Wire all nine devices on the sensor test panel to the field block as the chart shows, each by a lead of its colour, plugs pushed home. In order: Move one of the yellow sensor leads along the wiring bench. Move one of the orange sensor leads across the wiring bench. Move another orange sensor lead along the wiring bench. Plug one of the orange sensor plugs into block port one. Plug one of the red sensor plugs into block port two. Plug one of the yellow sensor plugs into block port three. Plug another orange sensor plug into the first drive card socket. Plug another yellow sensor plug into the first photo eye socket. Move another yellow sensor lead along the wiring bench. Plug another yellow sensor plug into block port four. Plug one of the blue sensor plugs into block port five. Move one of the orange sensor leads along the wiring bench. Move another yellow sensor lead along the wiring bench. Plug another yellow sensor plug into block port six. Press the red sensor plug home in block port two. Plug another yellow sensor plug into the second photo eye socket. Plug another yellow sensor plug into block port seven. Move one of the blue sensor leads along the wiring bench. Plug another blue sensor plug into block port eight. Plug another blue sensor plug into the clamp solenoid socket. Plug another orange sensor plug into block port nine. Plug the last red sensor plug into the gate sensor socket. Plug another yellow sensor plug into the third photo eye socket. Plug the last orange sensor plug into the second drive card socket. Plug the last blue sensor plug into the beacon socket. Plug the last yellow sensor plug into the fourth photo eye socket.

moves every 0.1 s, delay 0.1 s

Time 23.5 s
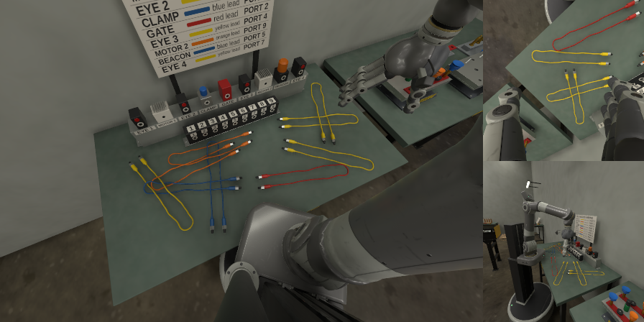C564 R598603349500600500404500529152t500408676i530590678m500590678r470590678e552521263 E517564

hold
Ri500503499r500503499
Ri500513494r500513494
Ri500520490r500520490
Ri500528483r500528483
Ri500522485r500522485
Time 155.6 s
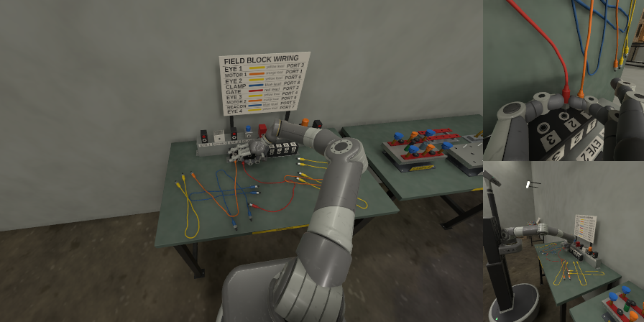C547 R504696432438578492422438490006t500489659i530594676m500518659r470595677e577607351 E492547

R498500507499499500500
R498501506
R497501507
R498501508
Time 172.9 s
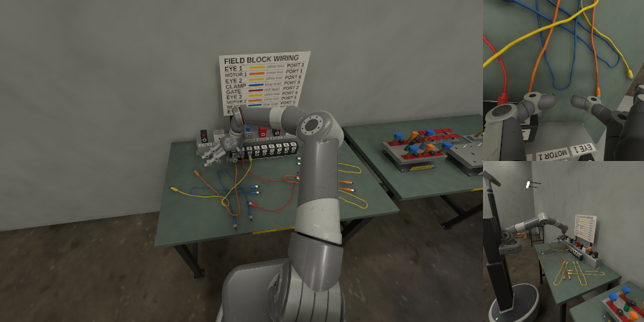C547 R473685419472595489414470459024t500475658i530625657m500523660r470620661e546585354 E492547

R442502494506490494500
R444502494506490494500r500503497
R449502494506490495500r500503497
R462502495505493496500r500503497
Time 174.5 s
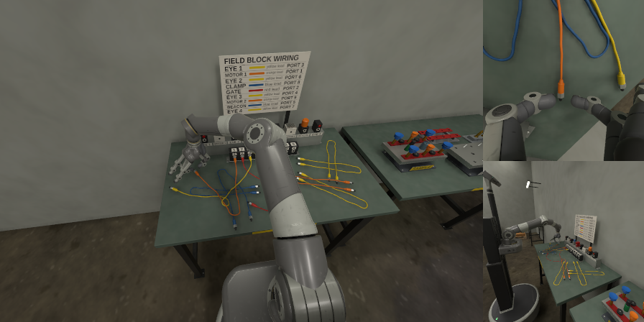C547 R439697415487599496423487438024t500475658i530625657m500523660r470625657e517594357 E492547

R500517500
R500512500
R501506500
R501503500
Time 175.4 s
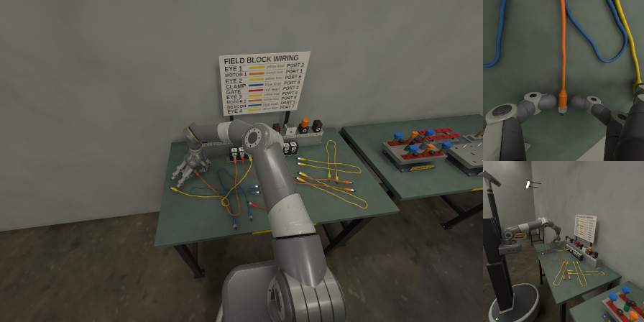C547 R439704416487599497423488438020t500477658i530625657m500521660r470625657e516597358 E492547

Rt500503500m500495499
Rt500503500m500495499
Rt500503500m500495500
Rt500503500m500495500
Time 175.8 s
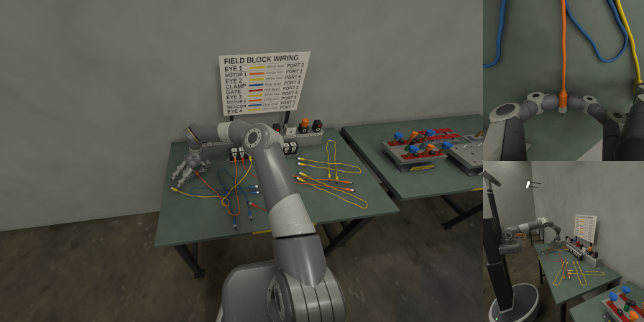C547 R439704415487599497423488438011t500481657i530625657m500515660r470625657e516597358 E492547

Rt500501499m500497498r500499501
Rt500506496i500494505m500488492r500494505
Rt500511493i500493506m500481487r500493506
Rt500512493i500492506m500480487r500492506
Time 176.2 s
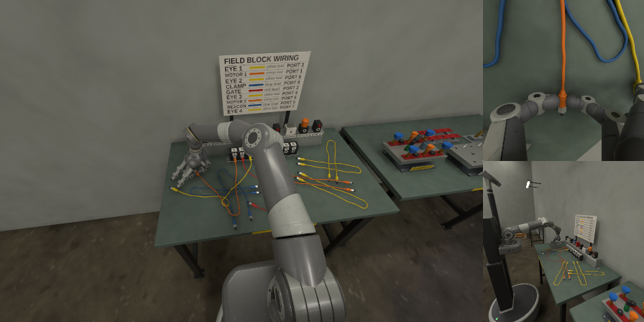C547 R439704415487599497423488438007t500482657i530622659m500512659r470622659e516597358 E492547

Rt500513493i500492506m500479488r500492506
Ri500492506r500492506
Ri500492505r500492505
Ri500492505r500492505
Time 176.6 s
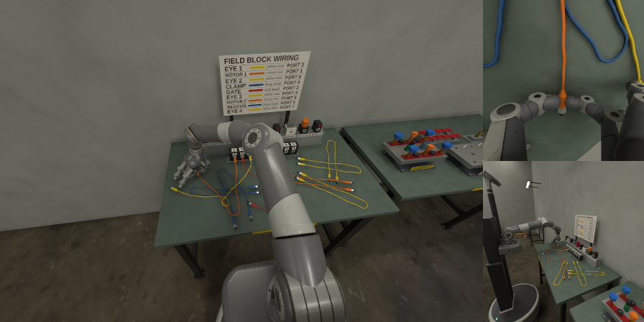C547 R439704415487599496423488438006t500483656i530613666m500512659r470613666e516597358 E492547

R500498500t500513493i500492505r500492505
R500492500i500492505r500492505
R502482501499501501500i500492505r500492505
R506470503498502502500i500493504r500493504
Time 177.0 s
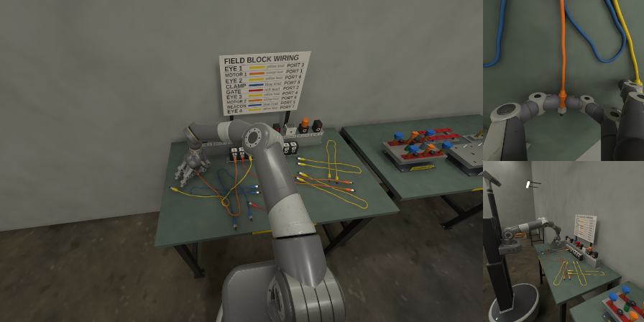C547 R439702415487599496423487438005t500483657i530602673m500512659r470602673e517595358 E492547

R511460505497505504500
R516455508496507506500
R525458512494511509500e535487499
R532467516492515512500e545495501
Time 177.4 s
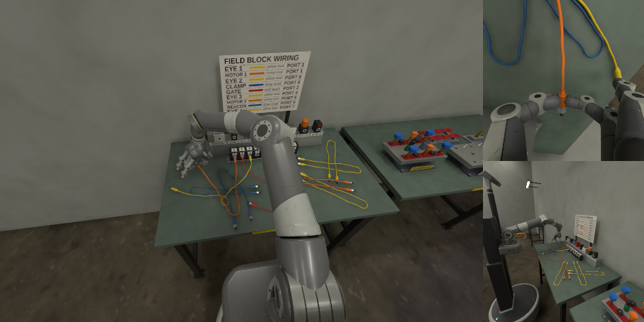C547 R444684418479598493419479446005t500483657i530597676m500512659r470597676e528587356 E492547

R540477520491518515500e554503501
R546486523491521519500
R546491524493521520500
R538491525495517518500
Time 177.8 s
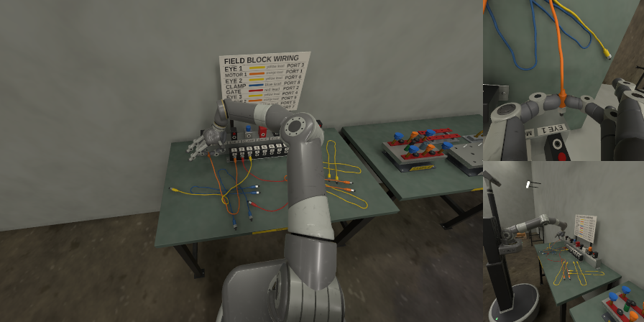C547 R462675427454588492415453474005t500483657i530597676m500512659r470597676e554589355 E492547

R524493526496512515500
R511501526498506511500
R503505522499503507500
R499505516
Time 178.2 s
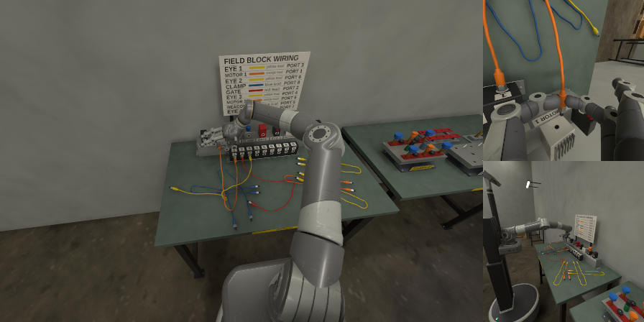C547 R471673438436577497424436489005t500483657i530597676m500512659r470597676e561599356 E492547

R498503509500500502500
R499502503
hold
hold
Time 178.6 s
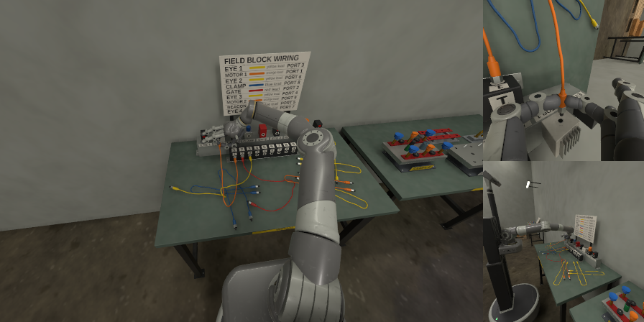C547 R470674442434575496426434490005t500483657i530597676m500512659r470597676e559602357 E492547

hold
hold
hold
hold
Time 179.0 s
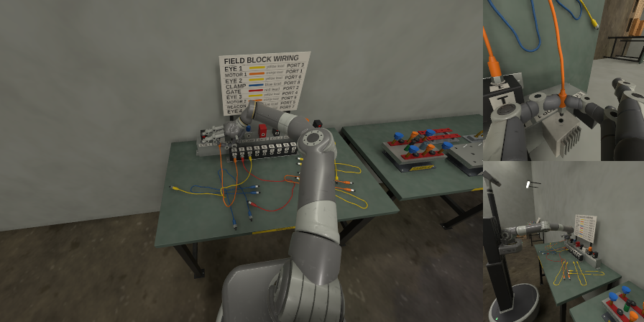C547 R470674442434575497426434490005t500483657i530597676m500512659r470597676e559602357 E492547

hold
hold
R500499502499500500500
R501498504498499499500
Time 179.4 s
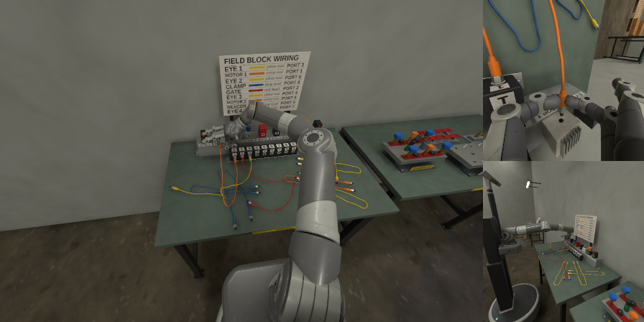C547 R470674442434575497426434490005t500483657i530597676m500512659r470597676e559602358 E492547

R501499506497498499500
R499499507497498500500
R498500507498499500500
R498501505
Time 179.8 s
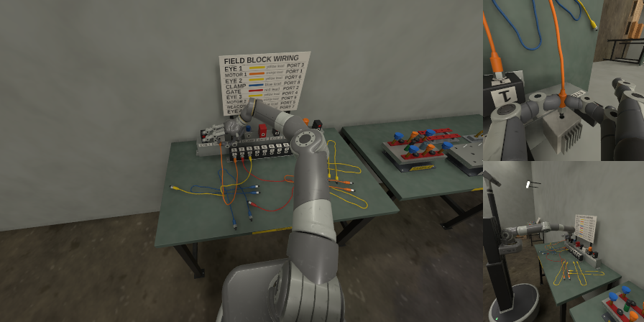C547 R470673444434575492426434491005t500483657i530597676m500512659r470597676e552605360 E492547

R498501505
R498501507
R498501509
R499500510
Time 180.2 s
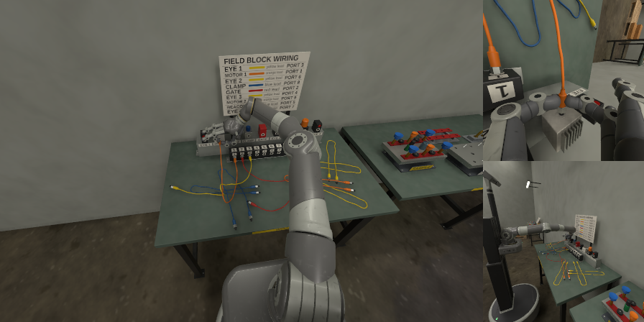C547 R470674447434575491426434491005t500483657i530597676m500512659r470597676e548608361 E492547

R499500511
R498501509
hold
hold
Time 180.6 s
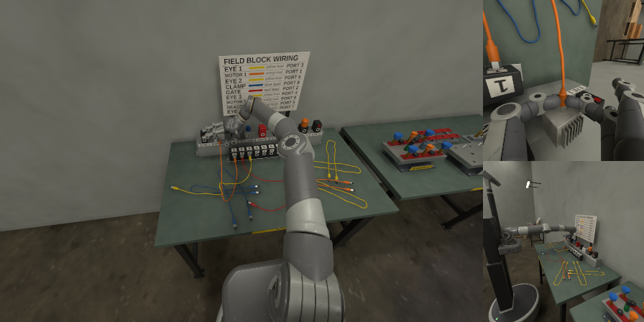C547 R469673449434575491425434491006t500483657i530597676m500512660r470597676e544610362 E492547

hold
hold
R499501503500499500500
R499501500t500510495m500483490
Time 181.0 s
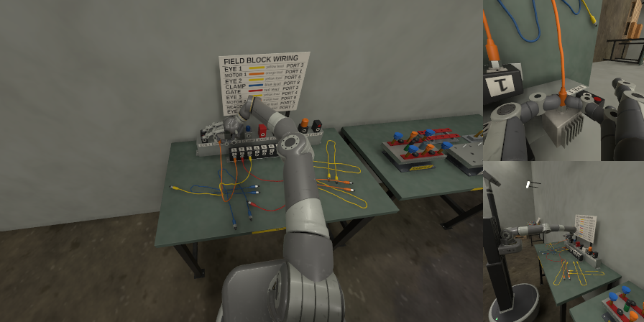C547 R470673449434575492425434491006t500483657i530597676m500512660r470597676e545609362 E492547

R499501499t500503498m500494497
Rt500499500m500501500
Rt500498500m500502500
Rt500497500m500503500
